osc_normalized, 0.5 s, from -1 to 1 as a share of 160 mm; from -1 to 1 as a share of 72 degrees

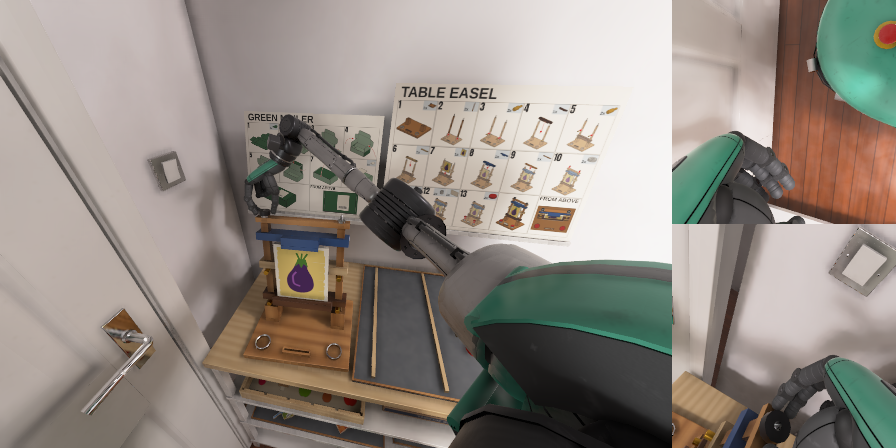R 629 -214 1159, -19 8 -98, 69 72 -8, 31, tips 15 24 125, 24 70 126, 6 69 125, -10 40 66, -22 39 60. L 4 360 482, -68 16 -72, -73 -9 67, 25, tips 15 -27 124, 21 -67 126, 4 -66 125, -12 -68 122, -27 -70 109. Base. Head -36 31. Camera 84 -53 1451, 68 -50 -53, -59 -81 1

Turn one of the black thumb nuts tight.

[-0.003, -0.001, 0.003, 0.015, -0.008, 0.101, 0.36, 0.003, 0.008, 0.000, 0.000, -0.006, 0.000, 0.000, 0.000, 0.000, 0.000, 0.000, 0.000, 0.000, 0.000, 0.000, 0.000, 0.000, 0.000, 0.000, 0.000, 0.000, 0.48, 0.000, 0.000, 0.000, 0.000, 0.000, 0.000, 0.000, 0.000, 0.000, 0.000, 0.000, 0.000, 0.000, 0.000, 0.000, 0.000, 0.000, 0.000, 0.000, 0.000]
